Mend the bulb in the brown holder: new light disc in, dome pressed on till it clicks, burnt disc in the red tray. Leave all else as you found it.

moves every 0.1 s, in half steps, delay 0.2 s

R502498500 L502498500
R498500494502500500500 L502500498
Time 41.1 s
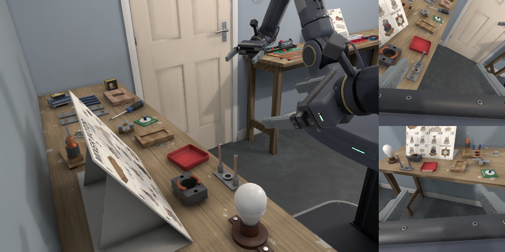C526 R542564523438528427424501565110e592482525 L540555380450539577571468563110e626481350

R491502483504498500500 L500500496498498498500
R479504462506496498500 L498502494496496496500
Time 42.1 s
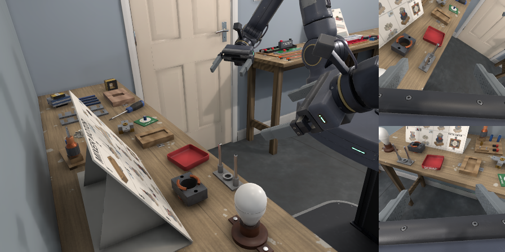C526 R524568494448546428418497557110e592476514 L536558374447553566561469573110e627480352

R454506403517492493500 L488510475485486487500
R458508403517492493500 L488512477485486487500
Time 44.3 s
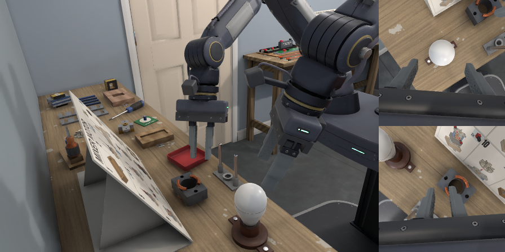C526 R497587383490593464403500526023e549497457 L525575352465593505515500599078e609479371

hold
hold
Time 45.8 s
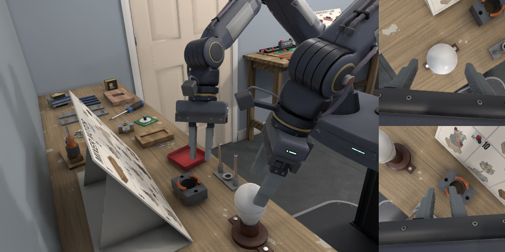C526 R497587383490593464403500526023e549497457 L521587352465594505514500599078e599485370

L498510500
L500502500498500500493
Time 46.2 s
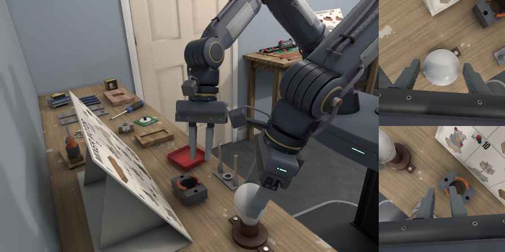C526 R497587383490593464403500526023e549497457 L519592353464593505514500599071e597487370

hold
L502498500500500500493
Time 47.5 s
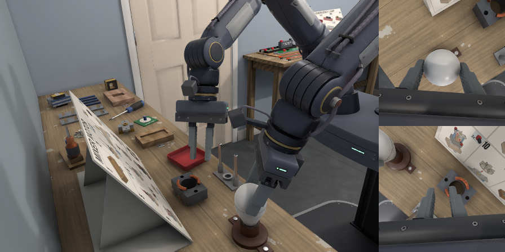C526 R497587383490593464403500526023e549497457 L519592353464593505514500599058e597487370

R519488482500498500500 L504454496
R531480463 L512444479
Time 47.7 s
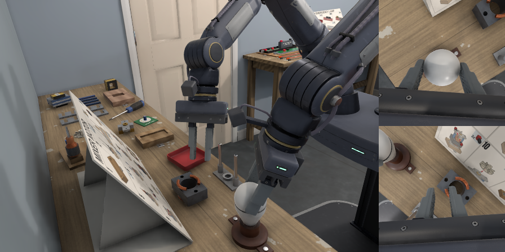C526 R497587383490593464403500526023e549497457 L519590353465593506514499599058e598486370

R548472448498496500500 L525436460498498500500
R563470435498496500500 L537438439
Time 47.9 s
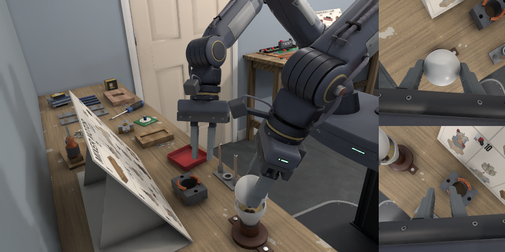C526 R499585381490593464403500525023e550496456 L519586352465593507514498599058e600485370

R568472430498496500500 L544448426498498498500
R567482432498496500500 L544458426498498498500
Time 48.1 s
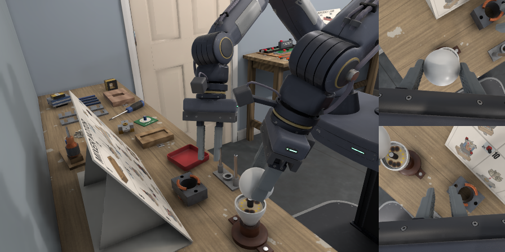C526 R503583376491593463403500524023e553495453 L521579348465593507514498599058e604483369

R561488441498496500500 L539464437498496500500
R545494460 L528472456498498500500
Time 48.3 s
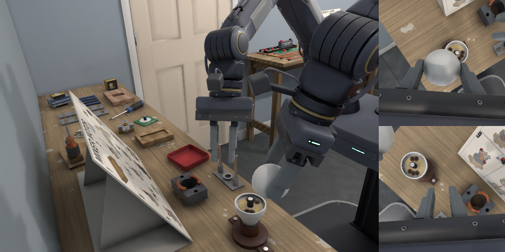C526 R512580366491592463403500522023e558494447 L527572338465594506513499599058e611480366

R530496475 L518480472
R513498489 L507490489
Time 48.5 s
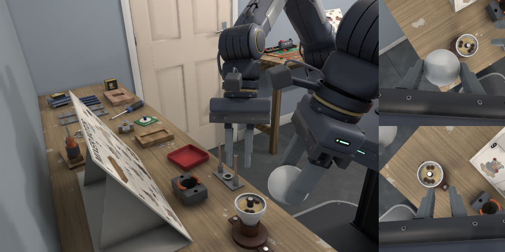C526 R518579360492592462402500521023e560494444 L531569332465593505511499599058e613480364

hold
hold
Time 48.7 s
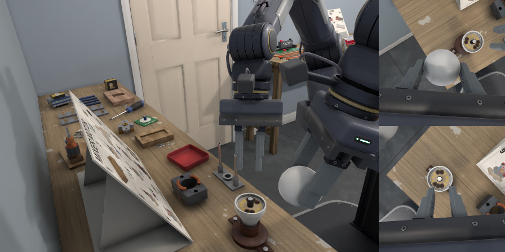C526 R520579358492592462402500521023e561494443 L532567330465594505512500599058e614479364

hold
hold
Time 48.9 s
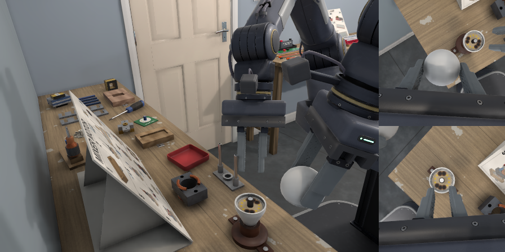C526 R520579358492592462402500521023e561494443 L532567330465594504512500599058e614479364

hold
L502498504
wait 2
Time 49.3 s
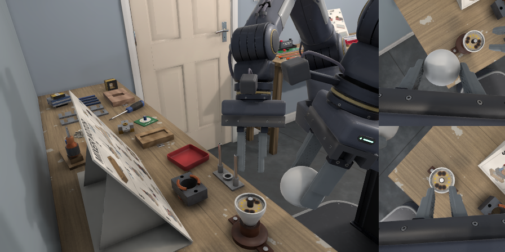C526 R520579358492592462402500521023e561494443 L532567330465594504512500599058e614479364

L500498502
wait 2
R502504500
R502514496
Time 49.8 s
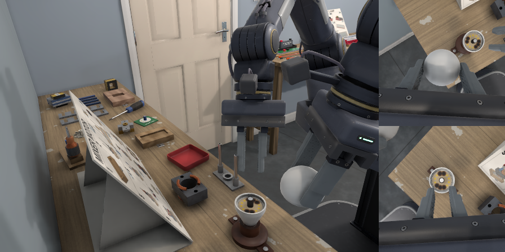C526 R520579358492592462402500521023e561494443 L532567330465594504512500599058e614479364

R499530488
R497542484
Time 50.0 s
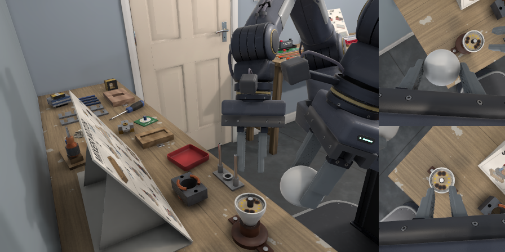C526 R520579358492592462402500521023e561494443 L532567330465594504512500599058e614479364

R497548482498498500500
R499546482498498500493e480532480
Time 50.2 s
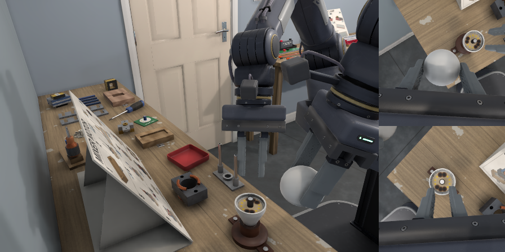C526 R520583356492592462402500521023e560497440 L532567330465594504512500599058e614479364

R499536486e485526485
R497520492e493518489
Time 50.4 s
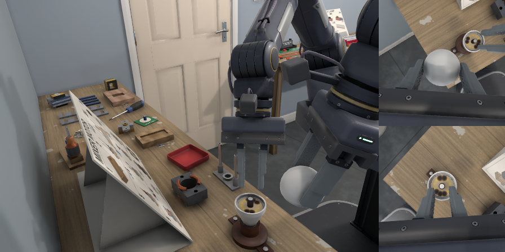C526 R520588354492592462402500520023e558501438 L532567330465594504512500599058e614479364

R500508498e498510494
Re498504498
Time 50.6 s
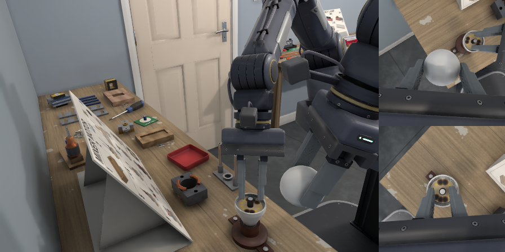C526 R519592352492592461402500520023e557502436 L532567330465594504512500599058e614479364

R502498502500500500494
hold
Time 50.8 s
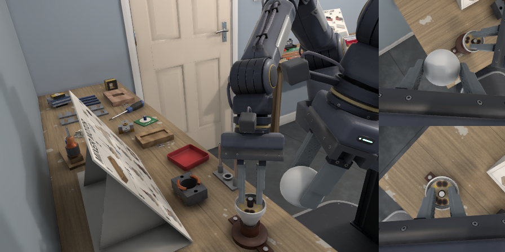C526 R519593352492592461402500520016e557503436 L532567330465594504512500599058e614479364

R502500504500500500496
hold
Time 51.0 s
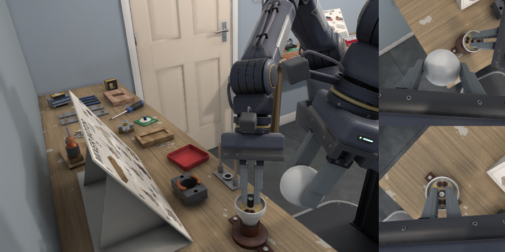C526 R519593352492592461402500520011e557503436 L532567330465594504512500599058e614479364

R502500502500500500497
R502500502500500500497
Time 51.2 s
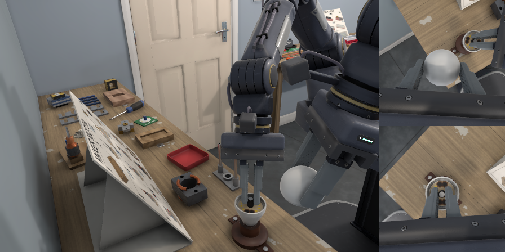C526 R519593352492592461402500520010e557502436 L532567330465594504512500599058e614479364

R502500502500500500497
R502500502500500500497
R502500502500500500497
R502500502500500500497
R502496502500500500497
R502486502500500500497
R500472504500502500497
R491454513500504500497
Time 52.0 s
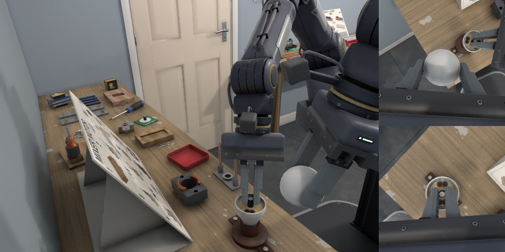C526 R519593352492592461402500520010e557502436 L532567330465594504512500599058e614479364

R476452528500510500497
R456462552500516500497
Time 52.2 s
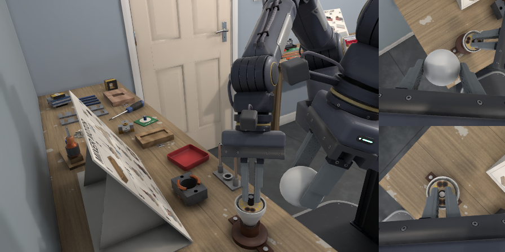C526 R519589352492592462402500521010e558500438 L532567330465594504512500599058e614479364

R440478575500520500497
R433492592500522500497
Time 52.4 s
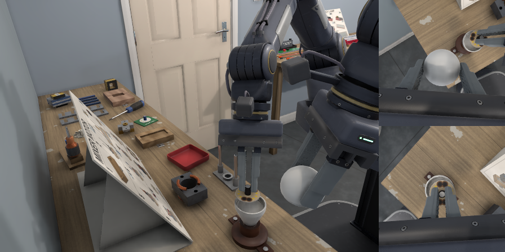C526 R517585354491592462403500524009e559499439 L532567330465594504512500599058e614479364

R438500597500522500497
R444506601500522502497e485484555
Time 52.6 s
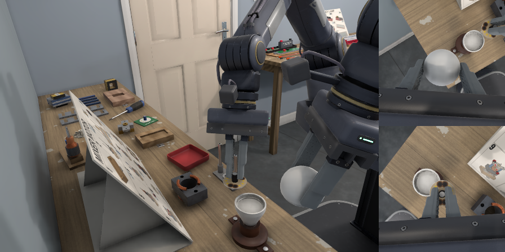C526 R511583362488592463405500531009e558496443 L532567330465594504512500599058e614479364

R450510602500522502497e486484553
R455514606500522500497e497484540
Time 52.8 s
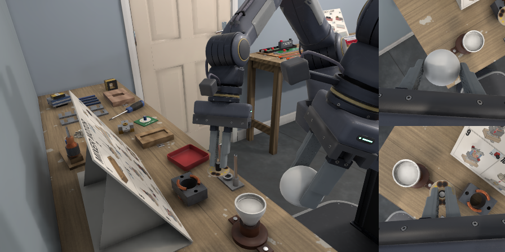C526 R504583372485592464408500538009e557494449 L532567330465594504512500599058e614479364

R457516608500524500497
R463520607500524500500
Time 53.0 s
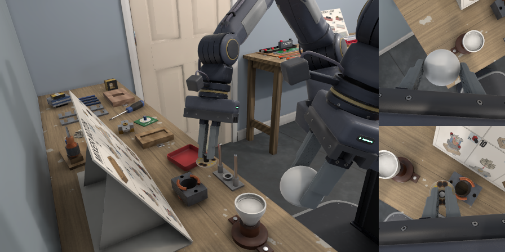C526 R499584383482592465411499545009e555492455 L532567330465594504512500599058e614479364

R467524609500524500500
R475530608500522500500
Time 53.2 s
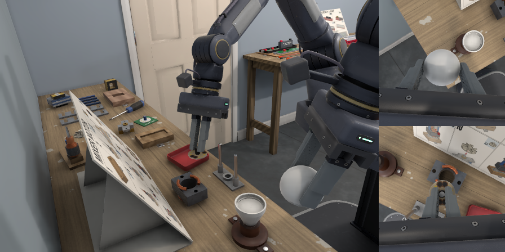C526 R494586394479592466415500553010e556490459 L532567330465594504512500599058e614479364

R481538606500522502500
R487550589500520502500
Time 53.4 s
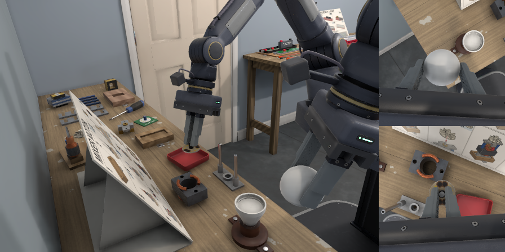C526 R490589405476592468420500560010e555489463 L532567330465594504512500599058e614479364

R494562573502520500500e480514504
R497568542502514500500e473524490
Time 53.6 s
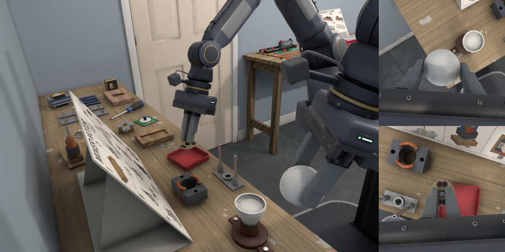C526 R488593416473592470425500566010e554489468 L532567330465594504512500599058e614479364

R501564516e471530486
R502550502e475528488
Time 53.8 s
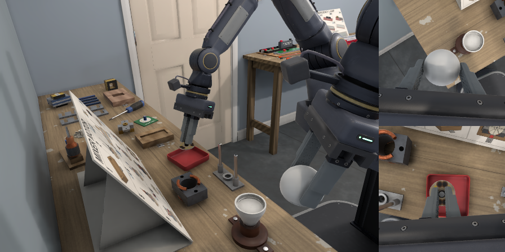C526 R487599424471592472430499572010e552490469 L532567330465594504512500599058e614479364

R502530500498500500514e483518493
R502512500e490510497
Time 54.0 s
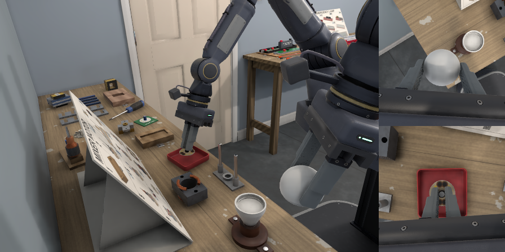C526 R487606426470592474432499573010e549493468 L532567330465594504512500599058e614479364

Re496504498
hold
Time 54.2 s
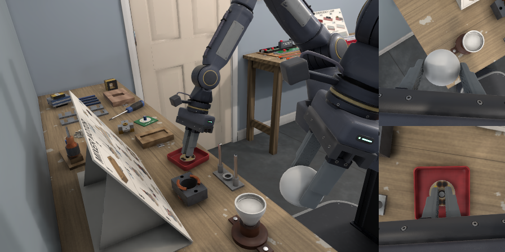C526 R487610426470592473432499573010e547495467 L532567330465594504512500599058e614479364

hold
hold
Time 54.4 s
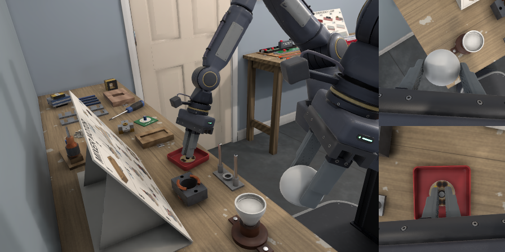C526 R487610426470592473432500573018e547495467 L532567330465594504512500599058e614479364

hold
hold
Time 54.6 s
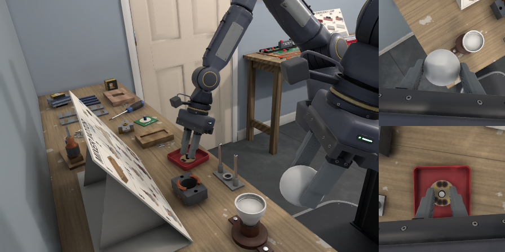C526 R487610426470592473432500573024e547495467 L532567330465594504512500599058e614479364

R502486500
R500470502
R495448512500506500500
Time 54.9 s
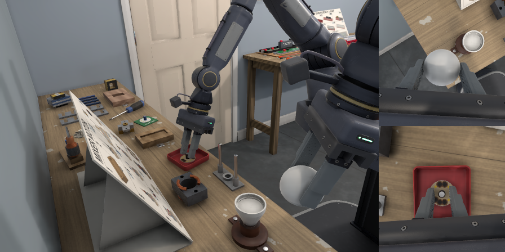C526 R487610426470592473432500573024e547495467 L532567330465594504512500599058e614479364

R486430529500510500500
R472430554500516500500
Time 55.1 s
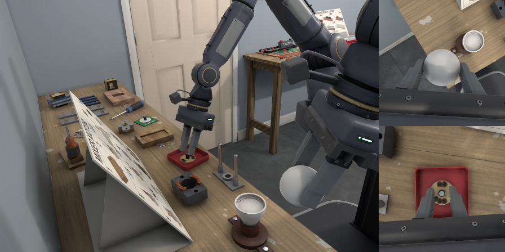C526 R487607427470592473432500574024e548494467 L532567330465594504512500599058e614479364

R460444578500518500500
R451460592500520500500
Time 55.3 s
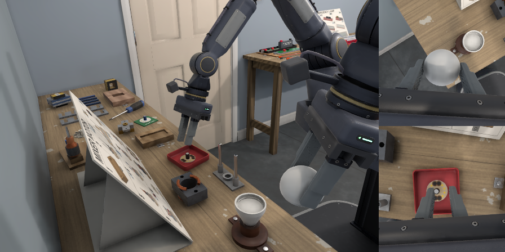C526 R484597432469592475437500578024e554489470 L532567330465594504512500599058e614479364

R450470596500520500500
R450480602500520500500
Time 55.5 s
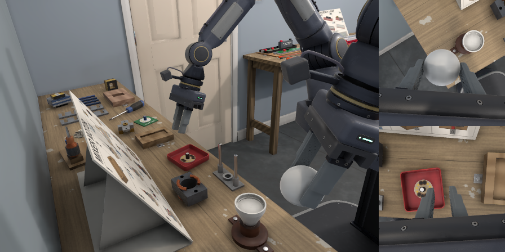C526 R479593441467592477443500582024e554487474 L532567330465594504512500599058e614479364

R452486600500518502500
R452492600500518502500
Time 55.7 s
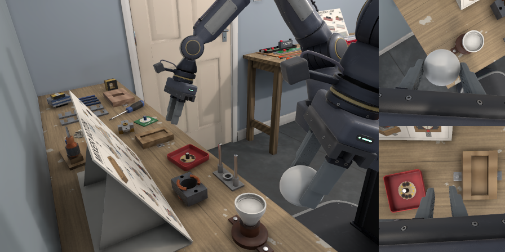C526 R474591452466592480449500586024e553488478 L532567330465594504512500599058e614479364

R450496600500520500500
R450502602500520500500
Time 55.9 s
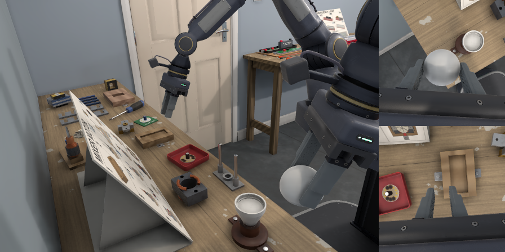C526 R468590463464591482455500589024e552489482 L532567330465594504512500599058e614479364

R454506600500520500500
R454510604500520502500
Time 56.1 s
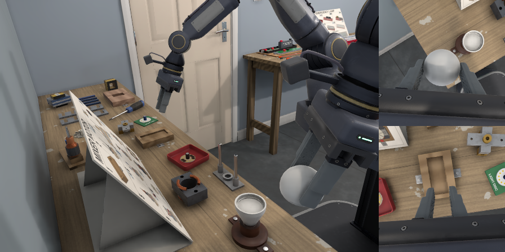C526 R463590473463592485461500592024e549491485 L532567330465594504512500599058e614479364

R456514602500518502500
R458518596500518500500
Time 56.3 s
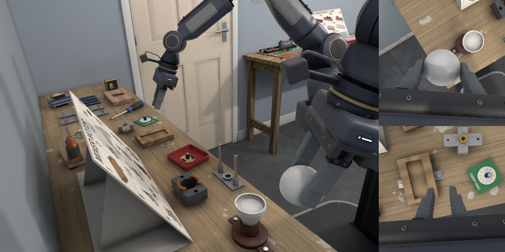C526 R459591482462592487467500594024e548493486 L532567330465594504512500599058e614479364

R463520583500516500500
R475516560500512502500
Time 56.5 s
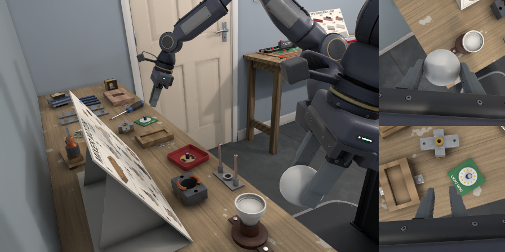C526 R453593495461592490474500597024e543498491 L532567330465594504512500599058e614479364

R487508537500508502500
R495502514
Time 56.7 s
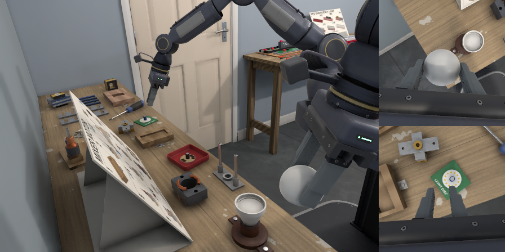C526 R451595501461592491478500598024e541501492 L532567330465594504512500599058e614479364

hold
R502498500
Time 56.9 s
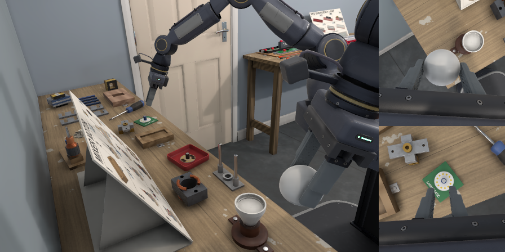C526 R449596504460591492481500598024e540503493 L532567330465594504512500599058e614479364

hold
hold
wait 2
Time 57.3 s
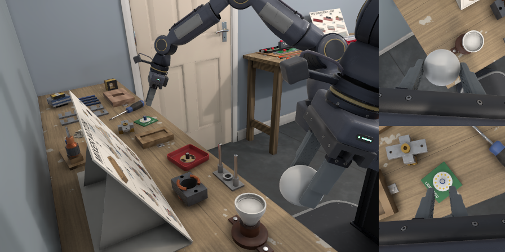C526 R449596504460591492481500598024e539503494 L532567330465594504512500599058e614479364

R502496498
hold
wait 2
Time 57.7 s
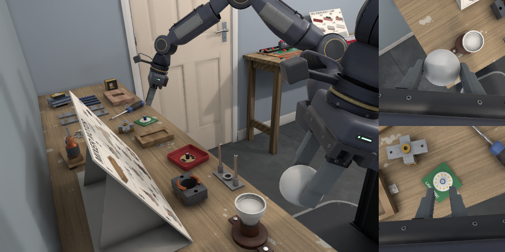C526 R449596504460591492481500598024e539503494 L532567330465594504512500599058e614479364

R500506500
R498516498
R492532499
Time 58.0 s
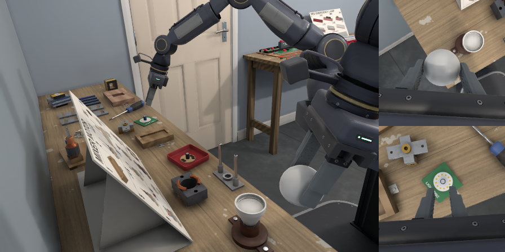C526 R449596504460591492481500598024e539503493 L532567330465594504512500599058e614479364

R486544497
R482548497
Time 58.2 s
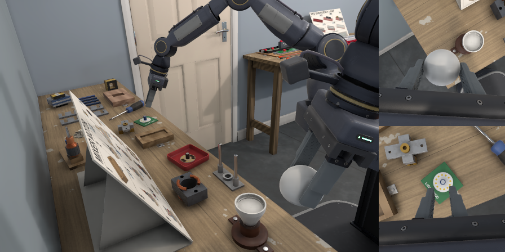C526 R448599503460591492481500598024e538505493 L532567330465594504512500599058e614479364

R484546495500502500493
R488534497
